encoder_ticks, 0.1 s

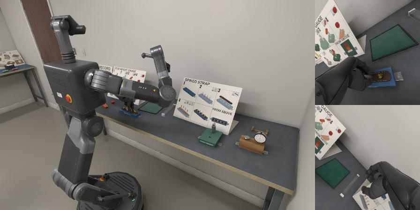R joints 56 47 -28 112 59 -97 26, 478 -253 302, 0 1 -100, 97 25 0, 24, tips 15 27 124, 24 66 125, 7 66 125, -10 40 66, -21 39 59. L joints 59 9 -96 108 25 -108 117, 354 -20 42, 0 0 -100, -93 -37 0, 8, tips 15 -36 124, 23 -58 125, 6 -59 125, -10 -40 63, -21 -39 57. Torso joints 389. Base. Camera -498 -951 699, 70 55 -45, 58 -81 -7
2686,2585,1725,3328,2723,941,2344,24,15,27,124,24,66,125,7,66,125,-10,40,66,-21,39,59,2722,2156,951,3280,2333,817,3384,8,15,-36,124,23,-58,125,6,-59,125,-10,-40,63,-21,-39,57,389,0,0,2048

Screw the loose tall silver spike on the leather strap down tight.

2687,2584,1725,3328,2722,941,2344,24,15,27,124,24,66,125,7,66,125,-10,40,66,-22,39,59,2760,2203,908,3327,2318,931,3281,0,15,-42,122,23,-55,125,6,-55,123,-10,-40,61,-20,-40,54,390,0,0,2048
